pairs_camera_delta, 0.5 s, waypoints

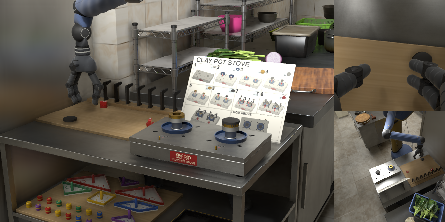R -322 -50 2048, 2 96 28, -87 -12 48, 67, tips 0 -46 176, 15 44 178, -15 44 178. Base. Camera 1450, -2 -96 -29

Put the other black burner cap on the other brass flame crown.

position x=-76 y=+34 z=+61 rotation rx=+0.1 ry=-0.1 rz=+0.0 grip=+1 thumb thumb_x=+0 thumb_y=+0 thumb_z=+0 index index_x=+0 index_y=+0 index_z=+0 middle middle_x=+0 middle_y=+1 middle_z=+0
